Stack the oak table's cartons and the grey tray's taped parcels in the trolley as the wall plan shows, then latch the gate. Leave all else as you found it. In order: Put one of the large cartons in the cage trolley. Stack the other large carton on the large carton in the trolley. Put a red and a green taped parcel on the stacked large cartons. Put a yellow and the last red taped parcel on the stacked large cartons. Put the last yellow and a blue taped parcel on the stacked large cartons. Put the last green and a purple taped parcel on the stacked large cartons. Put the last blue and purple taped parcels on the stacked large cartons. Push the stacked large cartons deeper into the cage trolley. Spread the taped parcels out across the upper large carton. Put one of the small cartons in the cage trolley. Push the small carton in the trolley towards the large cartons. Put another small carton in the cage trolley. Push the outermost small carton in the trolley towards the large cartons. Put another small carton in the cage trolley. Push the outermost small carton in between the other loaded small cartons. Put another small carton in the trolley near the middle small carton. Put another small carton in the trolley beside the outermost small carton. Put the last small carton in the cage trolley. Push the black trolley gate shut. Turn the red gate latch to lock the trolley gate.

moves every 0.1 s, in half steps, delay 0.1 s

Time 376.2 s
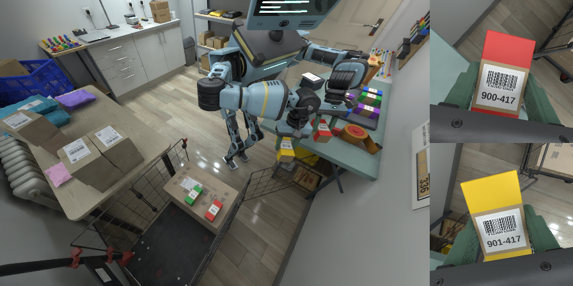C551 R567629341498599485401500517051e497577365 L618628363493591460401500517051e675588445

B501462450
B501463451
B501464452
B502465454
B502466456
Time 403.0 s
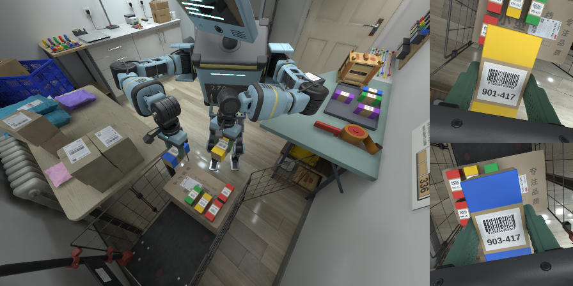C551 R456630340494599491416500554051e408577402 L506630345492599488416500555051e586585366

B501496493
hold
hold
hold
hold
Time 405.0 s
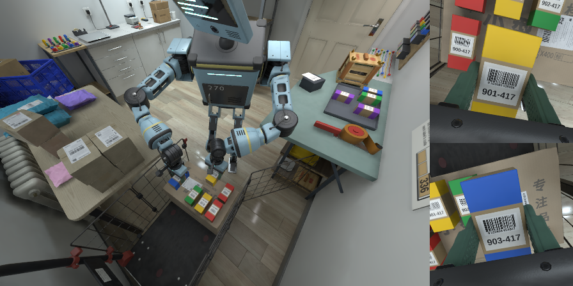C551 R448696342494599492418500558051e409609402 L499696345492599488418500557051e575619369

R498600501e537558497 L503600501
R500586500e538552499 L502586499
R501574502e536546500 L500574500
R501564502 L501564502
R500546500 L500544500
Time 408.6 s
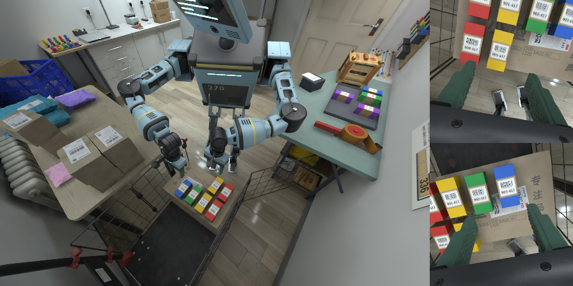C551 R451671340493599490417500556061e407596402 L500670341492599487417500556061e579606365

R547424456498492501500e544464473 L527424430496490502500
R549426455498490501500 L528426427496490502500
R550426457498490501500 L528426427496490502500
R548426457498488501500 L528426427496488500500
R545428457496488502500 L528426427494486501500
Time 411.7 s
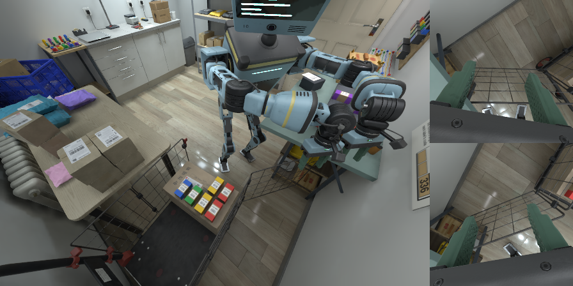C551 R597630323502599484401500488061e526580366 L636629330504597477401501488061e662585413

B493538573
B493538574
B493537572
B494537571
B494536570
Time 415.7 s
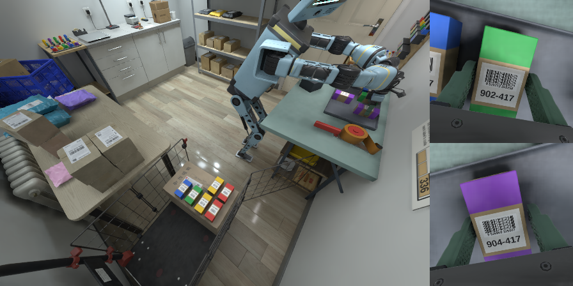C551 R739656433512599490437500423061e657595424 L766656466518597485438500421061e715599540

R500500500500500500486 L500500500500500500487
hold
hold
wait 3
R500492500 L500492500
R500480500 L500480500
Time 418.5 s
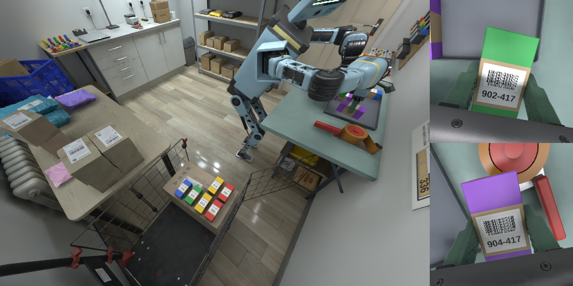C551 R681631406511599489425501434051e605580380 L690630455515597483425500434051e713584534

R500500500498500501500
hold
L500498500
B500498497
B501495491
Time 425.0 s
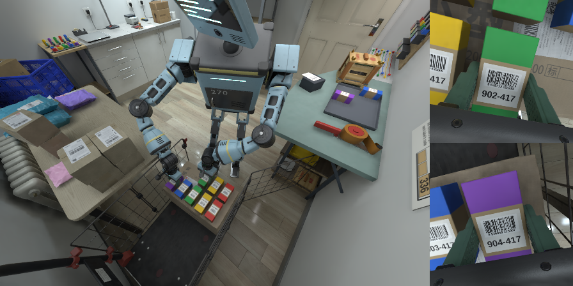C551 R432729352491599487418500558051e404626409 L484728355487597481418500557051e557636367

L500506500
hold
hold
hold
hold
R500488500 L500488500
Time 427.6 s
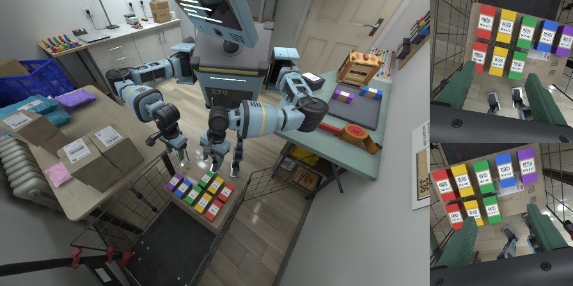C551 R456640346494600492419500558061e401584402 L498638332487597482418500557061e580589349

R560416481504500495500e547454465 L535416442
R562416480504502495500 L536416443
R564414481505502497500 L535418446500498500500
R564412481504500495500 L536416443
R564414481506500495500 L536418443
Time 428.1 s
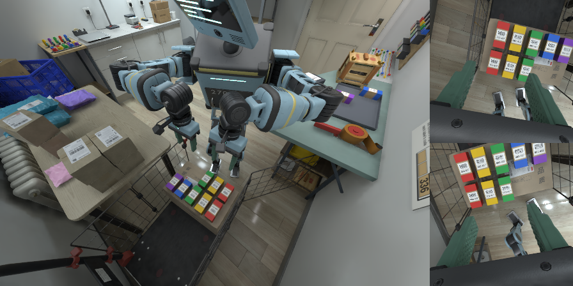C551 R474616341498600497419500559061e415573393 L508615316486597482417499556061e586578350

R562416482506500495500 L534416444
R562416482505500497500e576454481 L534416444499498498500
R561420482505500497500e577454488 L533420447
R557426484504500495503e576460490 L532428452499498498503
R541444488503502496500e561466496 L524448463
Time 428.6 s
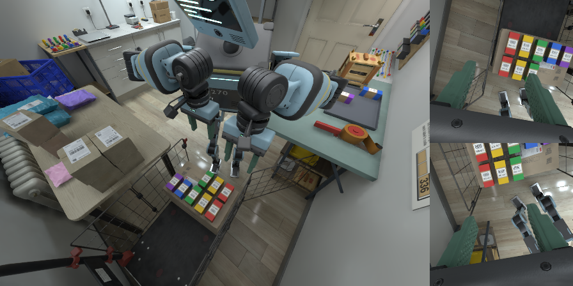C551 R491593336502600503419500559061e435561386 L517592302487597482417499555063e584568352

R525464492e540468504 L515466477
R511484495500500500500 L505484488
hold
hold
L500500500
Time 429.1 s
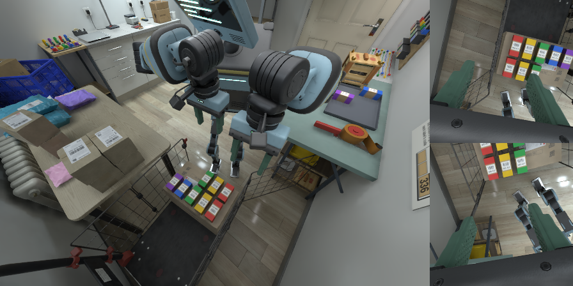C551 R496586335503600504419500559064e445555386 L520586297488598482417500555064e580563354

hold
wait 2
R500500500
B500502504
B499505510
B499508517
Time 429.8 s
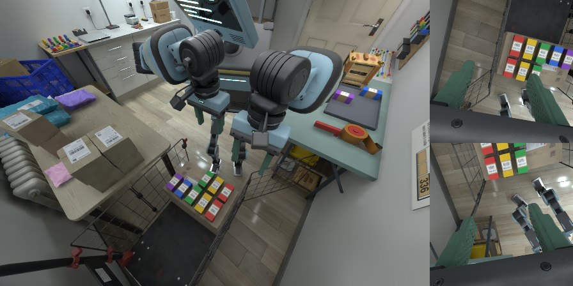C551 R497586334503600504419500558064e445555386 L522586297488598481416500554064e581563354

B499511524
B498515531
B497518537
B497520543
B496523549
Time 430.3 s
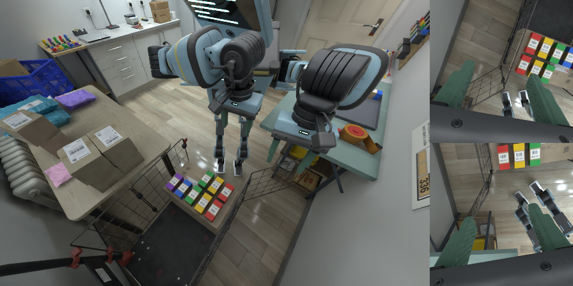C551 R520586331503600504413500549064e460555378 L548586297490598480411500545064e598563360

B496526555
B495528559
B495530564
L501500502 B494532568
B494534572
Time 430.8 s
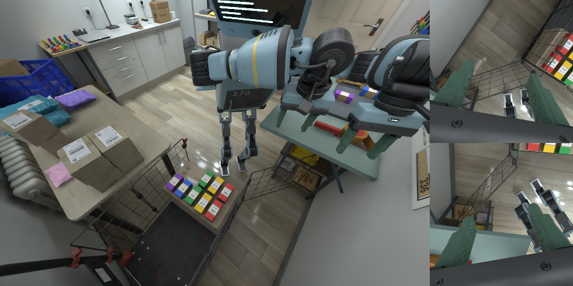C551 R564586333501600505404500528064e494555366 L600586307495597478403500523064e633563378

B493535575
B493536578
B493537579
B493538581
B493538581
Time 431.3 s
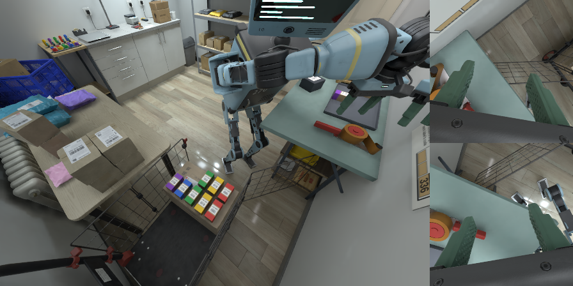C551 R621586351500600505400500499064e543555362 L663586336501597478400500494064e673563413

B493537582
B493537581
B493537580
B493537578
B493536577
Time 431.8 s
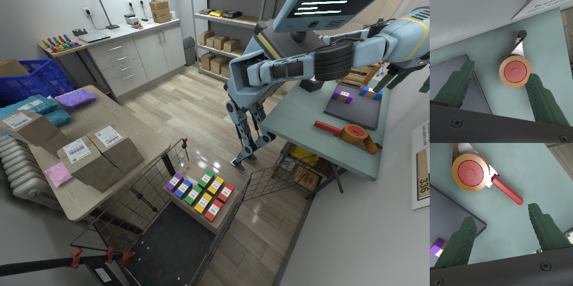C551 R671586387498600505405500468064e595555373 L716586385508597479407500464064e702563462

B493534573
B494533570
B495531566
L499500498500500500500 B495529562
B496526556
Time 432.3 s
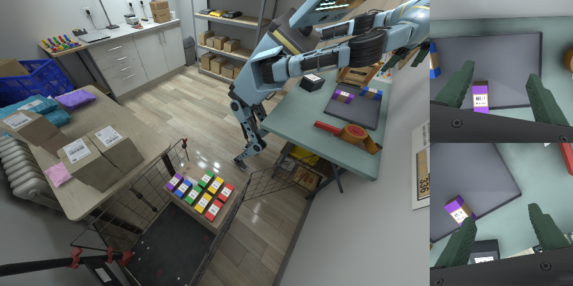C551 R705586430497600504417500444064e635555396 L748586440513597482420500440064e714563511

B496524552
B496522546
B497519540
B498515533
B499512527
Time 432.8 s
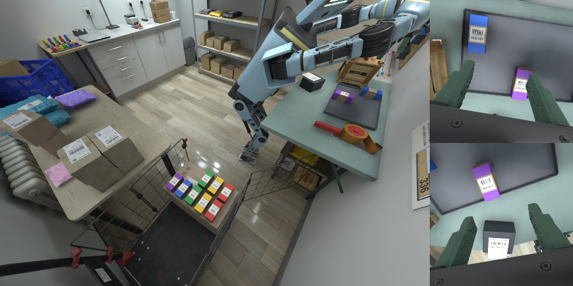C551 R720586462496600503429500430064e659555418 L760586480516597484432499426064e714563546

B499509520
B499506513
B499503506
hold
hold
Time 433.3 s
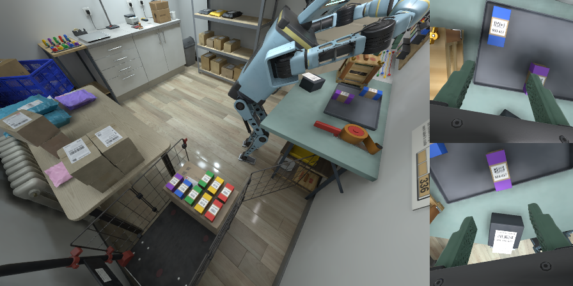C551 R723586473496600503433500426064e666555427 L763586493517597485436500423064e713563558

hold
hold
hold
hold
hold
R500518500 L505518497
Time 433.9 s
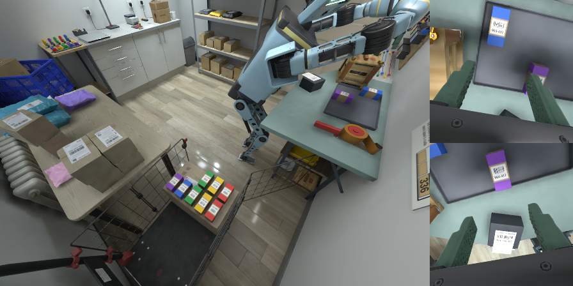C551 R723586472496600503433500426064e666555427 L763586492517597486436500423064e713563558

R499540503 L512540494
R501566502 L519566488
R501584502 L523584484
R499592503e508540476 L526592485
R497592504e504536478 L526592485
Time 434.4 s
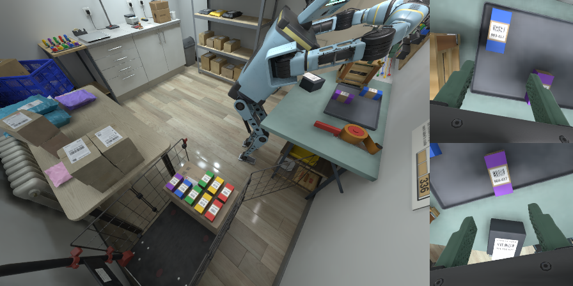C551 R723602473496600503433500426064e668564421 L767602490517598486436500423064e715573557

R497592504 L523590484
R499592503 L525592483500498500500
R499592503 L526590485
R499592503 L526592485
R497590504e506542495 L526590485499500498500
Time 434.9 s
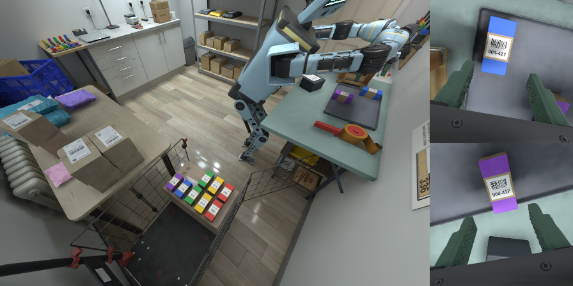C551 R723625473496600503433500426064e669574418 L774625486517598486437500422064e716583553

R497586504500498500500e506538499 L521586485
R499572503e504532500 L515570490
R498558501 L510556493
R500542500 L505542497
R500536500 L502536499
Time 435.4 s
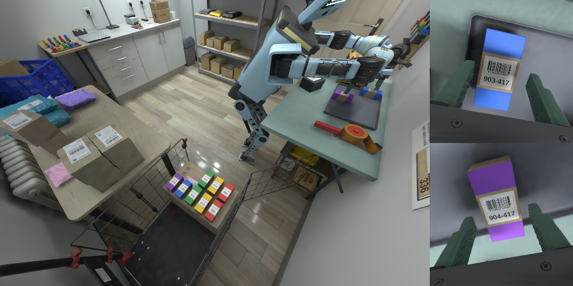C551 R723646474496600503433500425064e671584417 L779646483517598486437500422064e715594545

R500532500 L501534502
R500532500 L500532500
R500524500 L500526500
R500518500 L500518500
R500510500 L500508500
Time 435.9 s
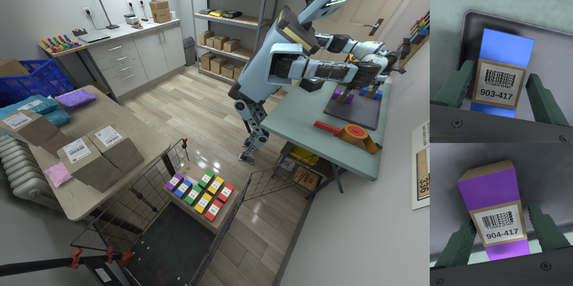C551 R723655474496600503433500425064e671589418 L779655482518597486437500422064e715598544

hold
hold
R500498500500500500484 L500500500500500500484
hold
R500500500
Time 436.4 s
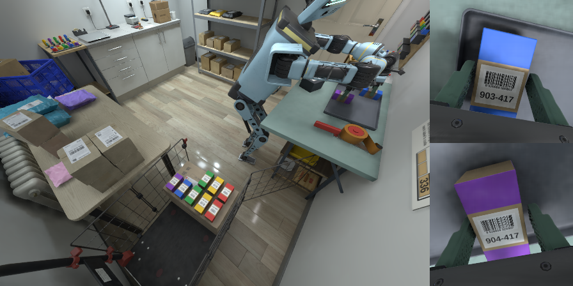C551 R723657474496600503433500425056e671590418 L779656483518597486437500422056e714599544

hold
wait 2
R500492500 L498492501
R500482500 L496480500
R500458500 L492458502
R499440498e496464497 L482438505
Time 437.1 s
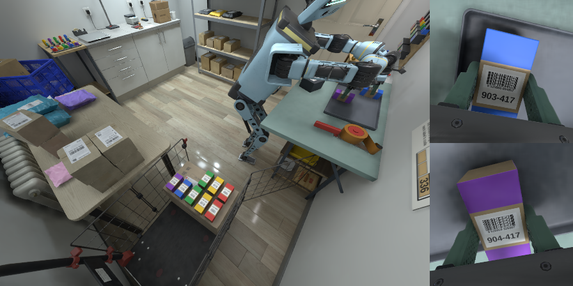C551 R723652474496600503433500425051e671588417 L778652483518597486437500422051e715597546

R493430490e492460488 L468430503498498501500
R483432475501498502500e480462470 L452432498
R466450452501496502500e468474447 L429452485501496502500
R455468433500494500500e458480432 L414468472
R445484423500492500500e450488424 L404482466501494502500
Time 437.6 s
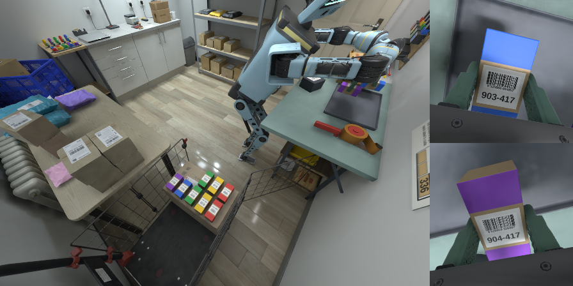C551 R717638466496600503435500424051e667580411 L765638481518597486439500421051e717589554

R443482419501492502500e439488421 L401482465500494500500
R442482417501492502500e438490426 L399482464500494500500
R443484419500492500500 L401484465501494502500
R442486417498492501500 L400486463501494502500
R443482419498492501500 L402480462500494500500
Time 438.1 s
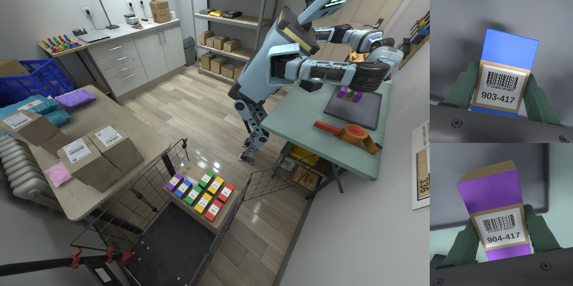C551 R702633444496600504441501419051e651577390 L738633471519597487444500417051e717587554

R444484421500492500500 L404484466500496500500
R448486425500492500500e425496455 L410486470500496500500
R459488442 L429490476501496502500
R474492462499496503500 L453494483
R488500481 L478500493
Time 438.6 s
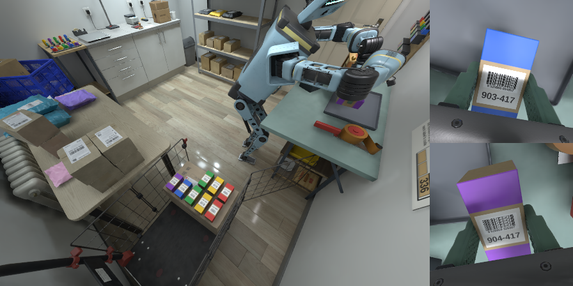C551 R688630425496600503446500416051e631577376 L715629462519597488447500415051e714582545

R498498496500500500500
hold
hold
hold
B500499497
B500496491
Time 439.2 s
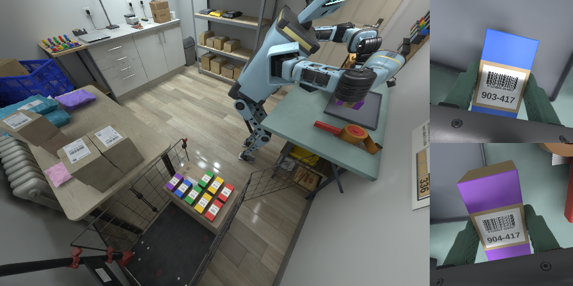C551 R687629424495600503447500415051e629578375 L713629462519598488447500415051e714582544

B500493484
L498498496499498498500 B500491477
B501489471
L500500500500500500500 B501486465
L500500500 B500483459
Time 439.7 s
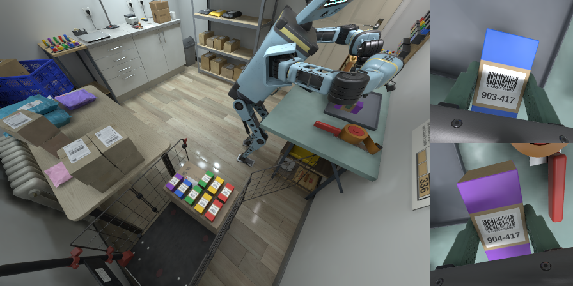C551 R679629414496600503441500419051e618578370 L708629450518597487442500418051e715582532

B500481454
B500479449
B500478444
R500500500 B500476438
B500474435
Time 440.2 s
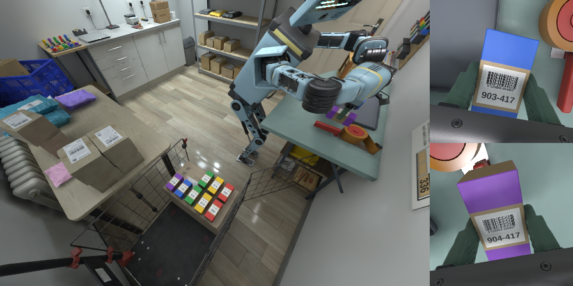C551 R656629391496600504427500431051e587578359 L691629421515597484428500431051e712582501

B500472431
B499471427
B499470424
B499469422
B500468420
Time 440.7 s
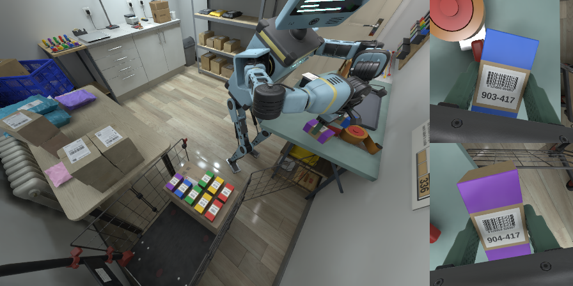C551 R614630366498600505412500453051e539578354 L656629386510598480412500453051e698582457

B500467418
B499467417
B499466416
B499466416
B499467418
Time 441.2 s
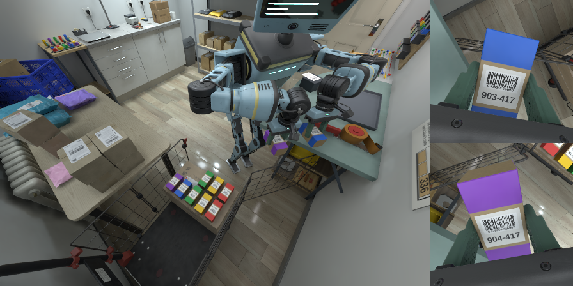C551 R560630353499600506401500483051e484578364 L605629358504598478402500482051e667582413

B499468418
B499468420
B499469422
B500470425
B500471427
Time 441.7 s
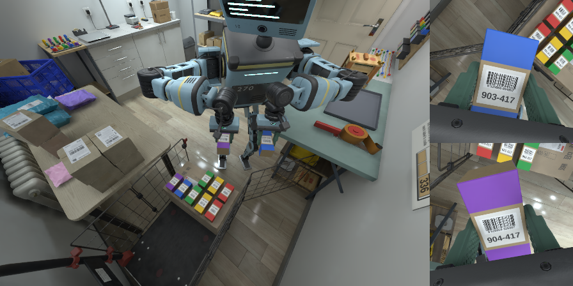C551 R504630357501600506401500514051e436578391 L549629348497597478401500513051e625582381

B500472431
B500474435
B500476439
B500478445
B500480449
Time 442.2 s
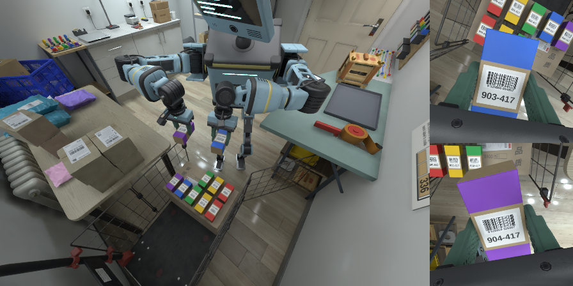C551 R460630373503600505408500540051e403578424 L502629353491597479408500539051e583582365

B500482455
B500484460
B500486466
B500489472
B500492479
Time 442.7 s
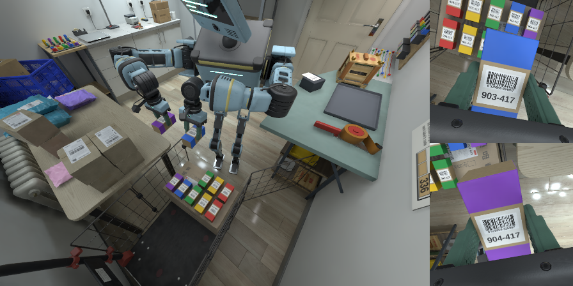C551 R435630389503600505416500554051e388578449 L473629363488597481416500554051e555582361

B501494485
B501496492
hold
hold
hold
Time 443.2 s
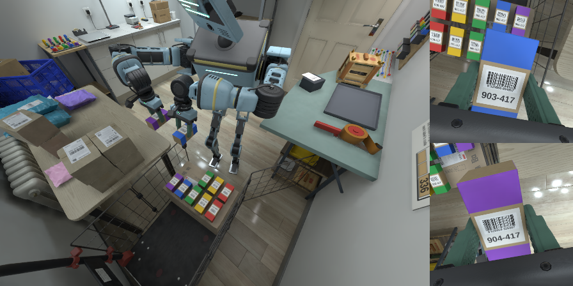C551 R428630395504600504419500558051e383578456 L464629366487597482418500558051e546582360

hold
hold
R500524500 L501524502
R503550501 L503550501
R504578503 L503580501
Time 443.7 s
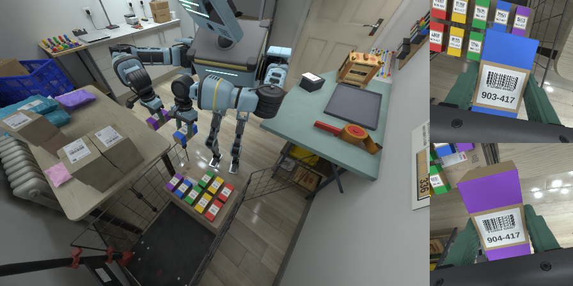C551 R428631395503600504419500558051e384579456 L465631366487597482418500558051e547583360

R504598503 L504598503
R504608503500498500500e500542491 L505608504
R504604503e502538490 L504608503
R503588501e503534489 L505610502
R501566502 L504610500
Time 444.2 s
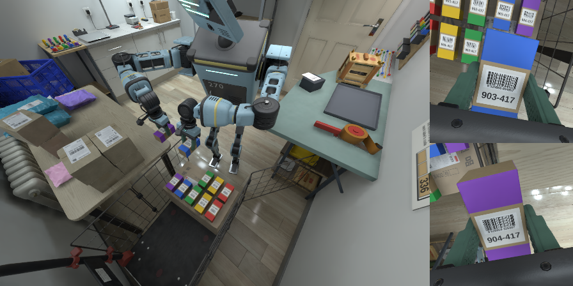C551 R429657395503600505418500558051e383589454 L466658367487597482418500558051e547597360

R501534502 L503608501
R501510502 L502608499
L502608499
L502610499
L502608499
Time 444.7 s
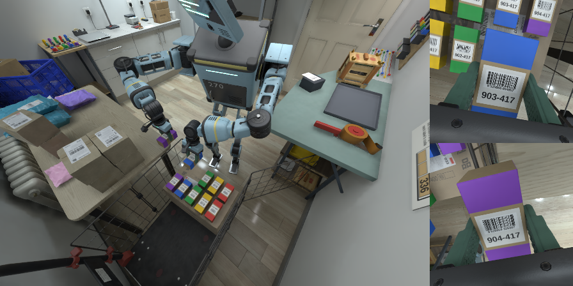C551 R429667395503600505418500558051e384593453 L466688367487598482418500558051e546614363

L502608499
L502600499
L502590499
L499576498
L500564500
